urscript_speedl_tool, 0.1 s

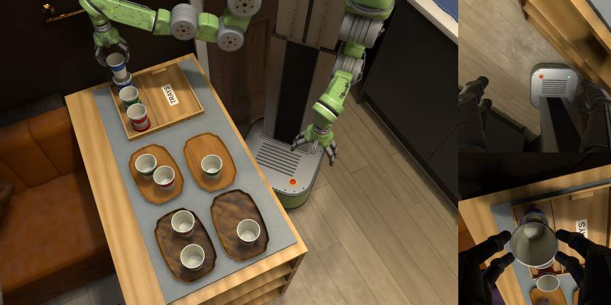R -476 1053 1085, 0 100 0, 97 0 24, 63, tips 18 -41 147, 18 38 147, -18 38 147, -18 -39 147. L 278 1152 700, 0 100 0, -91 0 42, 126, tips 18 74 147, 18 -74 147, -18 -74 147, -18 74 147. Base. Camera 2048, -2 85 52, 100 2 0

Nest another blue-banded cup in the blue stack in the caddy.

speedl(in_tool([0.002, -0.003, 0.009, 0.00, 0.00, 0.00]), a=5) # right
rq_move(133) # right
set_thumb([0.000, 0.000, 0.000]) # right
set_index([0.000, 0.000, 0.000]) # right
set_middle([0.000, 0.000, 0.000]) # right
set_ring([0.000, 0.000, 0.000]) # right
speedl(in_tool([0.000, 0.000, 0.000, 0.00, 0.00, 0.00]), a=5) # left
rq_move(0) # left
set_thumb([0.000, 0.000, 0.000]) # left
set_index([0.000, 0.000, 0.000]) # left
set_middle([0.000, 0.000, 0.000]) # left
set_ring([0.000, 0.000, 0.000]) # left
set_base([0.000, 0.000, 0.00])
